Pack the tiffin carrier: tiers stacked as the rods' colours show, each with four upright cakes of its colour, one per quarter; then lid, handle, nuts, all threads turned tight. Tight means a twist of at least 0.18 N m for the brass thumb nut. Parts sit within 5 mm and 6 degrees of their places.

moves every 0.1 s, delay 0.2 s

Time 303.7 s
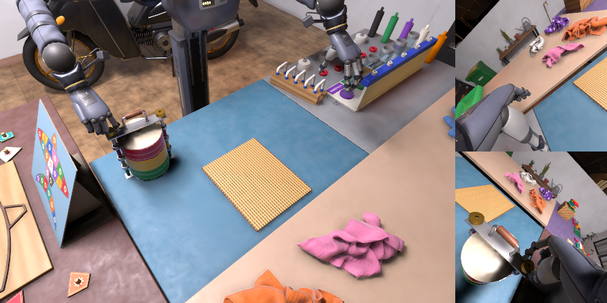C549 R415647398499600500568501426002t500534624i530559624m507545569r490542562l478541555e357580480 L586631439500600500445500583096t515512623i521394624m504394625r487393622l472396602e598612531

Rt512509498i492490496
Rt513511497i493489495
Rt513512496i493489495
Rt513514496i494488495
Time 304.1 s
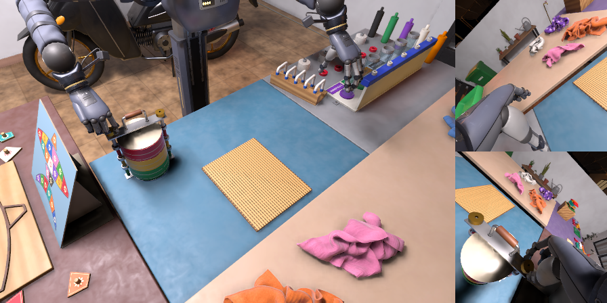C549 R415647398499600500568501426007t504531625i527561625m507545569r490542562l478541555e357580480 L586631439500600500445500583096t515512623i521394624m504394625r487393622l472396602e598612531

Rt512515495i495487495
Rt510516495i497486495
Rt504500499i497501500
Rt502497499i499504500
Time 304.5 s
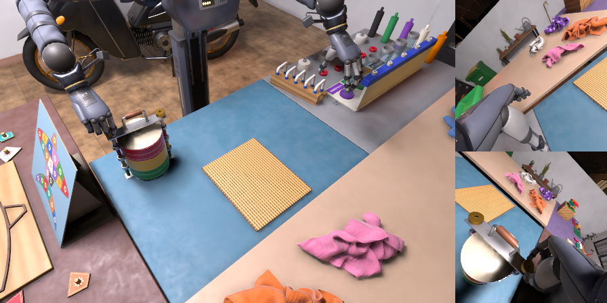C549 R415647397499600500568501426012t512527625i518564625m507545569r490542562l478541555e357580480 L586631439500600500445500583096t515512623i521394624m504394625r487393622l472396602e598612531

Rt500496500i500506500
Rt498497500i503504500
Rt491500500i508501500
Rt486504500i514496500
